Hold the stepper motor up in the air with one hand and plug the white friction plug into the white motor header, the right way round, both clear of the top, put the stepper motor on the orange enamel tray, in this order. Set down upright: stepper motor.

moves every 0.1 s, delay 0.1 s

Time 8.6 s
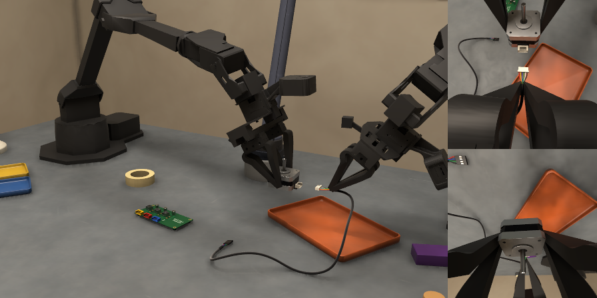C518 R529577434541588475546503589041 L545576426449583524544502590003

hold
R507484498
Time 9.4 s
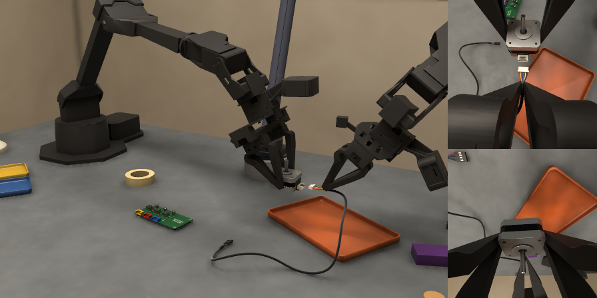C518 R530577433541588475546504589041 L543576427446581524544503590003

L496500502501499503500
hold
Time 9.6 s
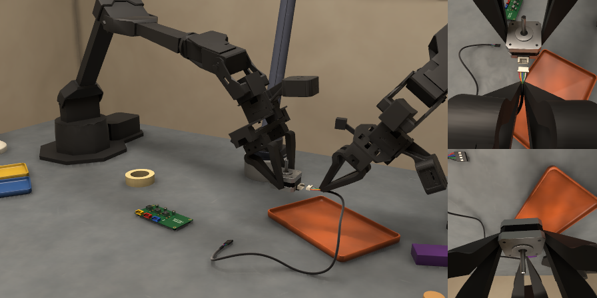C518 R530577433541588475546504589041 L542577427445580524543503590003

hold
R508483498 L497495500
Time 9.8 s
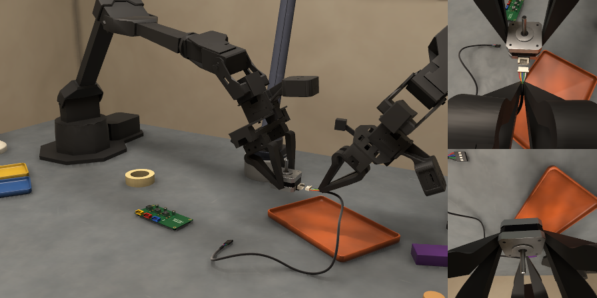C518 R530577433541588475546504589041 L542577427444579524542502590003

R509484498 L497492500500500502500
R510484498 L496492499
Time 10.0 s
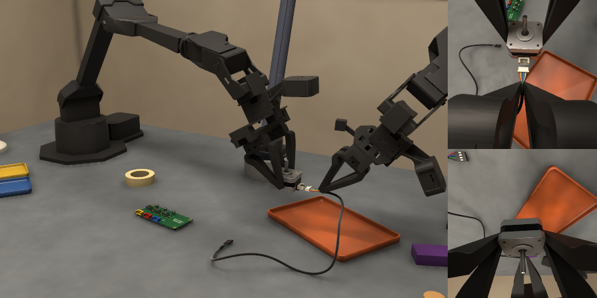C518 R530577433541588475546504589041 L542577427444580524542502591003

hold
R509484498
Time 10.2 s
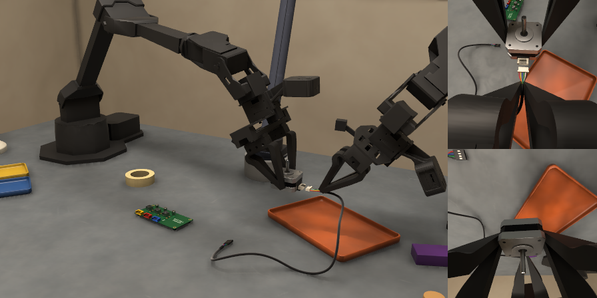C518 R530577433541588475546504589041 L542577427445580525543502590003

R509483497 L495491498
R510482498497500496500 L495491499
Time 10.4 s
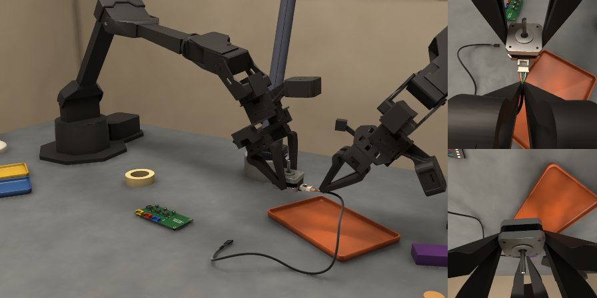C518 R531577433541588475546504589041 L542577427445580525543502590003

R512482499497499496500 L494491500499500503500
R514481501 L493490501
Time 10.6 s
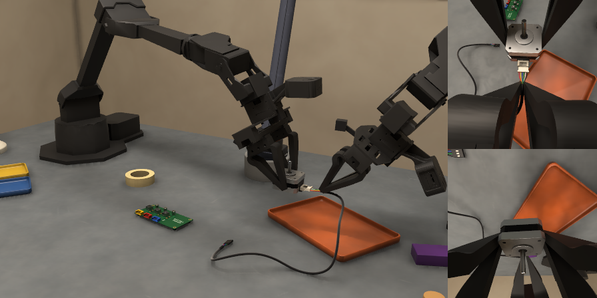C518 R531577433541588475546503589041 L543577427445580525543502590003

R515480502496499495500 L492489502499501504500
R515479503 L492489503
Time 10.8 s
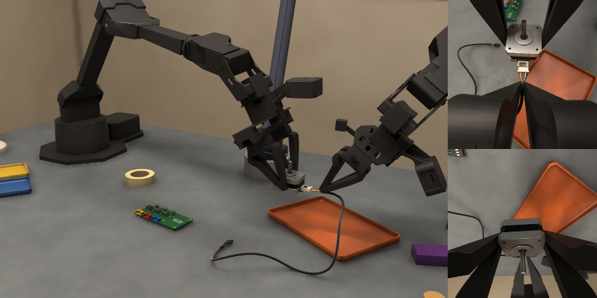C518 R531577433541588475546504589041 L543577427445580524543502590003

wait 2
R524479510496497494500 L491488505500501504500
R533478515496495493500 L490487506
R538476516 L489486509501501505500
